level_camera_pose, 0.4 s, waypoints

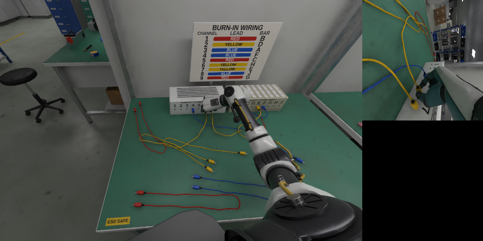R 147 558 613, -9 80 59, -99 0 -16, 0, tips 19 37 124, 19 59 125, 7 45 63, -10 43 56, -22 42 51. Base. Head -25 44. Camera 1435, 1 73 69, 100 -2 0
R537640403491580559401500484000t500500500i500500500m500500500r500500500l500500500 B500500500 E500500

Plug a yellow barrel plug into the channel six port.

R537640404491580559401501484000t501523490i501477489 E501500
